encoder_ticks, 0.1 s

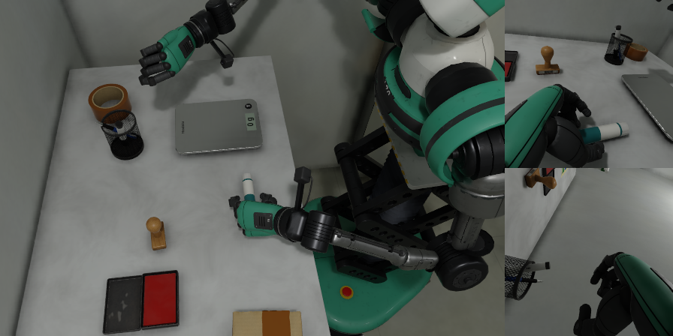R joints 94 58 -93 109 18 -16 3, 637 -121 216, 94 -2 -34, 9 98 19, 20, tips 17 22 106, 17 71 108, 6 44 74, -10 40 66, -21 39 59. L joints -5 16 4 130 51 -69 28, 420 115 39, 1 -75 -67, -100 0 -1, 27, tips 15 -18 124, 15 -77 125, 6 -43 74, -10 -40 66, -22 -39 60. Torso joints 266. Camera 476 602 841, -7 -58 -81, -99 11 1
3123,2713,988,3283,2252,1870,2084,20,17,22,106,17,71,108,6,44,74,-10,40,66,-21,39,59,1989,2229,2094,3530,2629,1258,2365,27,15,-18,124,15,-77,125,6,-43,74,-10,-40,66,-22,-39,60,266

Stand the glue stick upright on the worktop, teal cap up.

3123,2713,988,3283,2252,1870,2084,20,17,22,106,17,71,108,6,44,74,-10,40,66,-21,39,60,1983,2228,2092,3522,2629,1267,2355,28,15,-17,124,15,-77,125,6,-44,75,-10,-40,66,-22,-39,60,266
